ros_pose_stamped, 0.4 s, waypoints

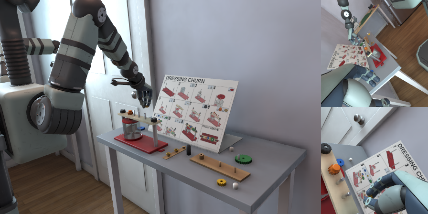R 492 -79 180, 6 1 -100, 95 31 6, 5, tips 15 31 103, 19 46 103, 6 53 106, -8 36 46. L 423 378 229, 0 1 -100, -16 99 0, 35, tips 13 -15 104, 20 -63 105, 5 -63 105, -8 -34 56. Base. Camera -184 -902 469, 66 70 -27, 72 -69 -7
right_pose: {position: {x: 0.4918, y: -0.0795, z: 0.1797}, orientation: {x: 0.587, y: 0.809, z: 0.020, w: 0.020}}
right_gripper: {position: 0.0055}
right_thumb: {thumb_x: 0.0145, thumb_y: 0.0314, thumb_z: 0.1034}
right_index: {index_x: 0.0193, index_y: 0.0457, index_z: 0.1030}
right_middle: {middle_x: 0.0056, middle_y: 0.0533, middle_z: 0.1060}
right_ring: {ring_x: -0.0083, ring_y: 0.0361, ring_z: 0.0465}
left_pose: {position: {x: 0.4230, y: 0.3779, z: 0.2293}, orientation: {x: -0.079, y: 0.997, z: 0.003, w: 0.002}}
left_gripper: {position: 0.0354}
left_thumb: {thumb_x: 0.0128, thumb_y: -0.0153, thumb_z: 0.1043}
left_index: {index_x: 0.0196, index_y: -0.0635, index_z: 0.1055}
left_middle: {middle_x: 0.0053, middle_y: -0.0631, middle_z: 0.1051}
left_ring: {ring_x: -0.0082, ring_y: -0.0339, ring_z: 0.0556}
base: {forward: 0.0000, left: 0.0000, turn_left: 0.000}

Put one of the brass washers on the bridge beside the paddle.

right_pose: {position: {x: 0.4746, y: -0.0215, z: 0.1761}, orientation: {x: 0.641, y: 0.767, z: 0.018, w: 0.021}}
right_gripper: {position: 0.0000}
right_thumb: {thumb_x: 0.0137, thumb_y: 0.0455, thumb_z: 0.0978}
right_index: {index_x: 0.0192, index_y: 0.0453, index_z: 0.1025}
right_middle: {middle_x: 0.0050, middle_y: 0.0408, middle_z: 0.1002}
right_ring: {ring_x: -0.0082, ring_y: 0.0355, ring_z: 0.0470}
left_pose: {position: {x: 0.4228, y: 0.3783, z: 0.2293}, orientation: {x: -0.079, y: 0.997, z: 0.003, w: 0.002}}
left_gripper: {position: 0.0353}
left_thumb: {thumb_x: 0.0132, thumb_y: -0.0153, thumb_z: 0.1050}
left_index: {index_x: 0.0195, index_y: -0.0633, index_z: 0.1055}
left_middle: {middle_x: 0.0053, middle_y: -0.0632, middle_z: 0.1050}
left_ring: {ring_x: -0.0082, ring_y: -0.0339, ring_z: 0.0557}
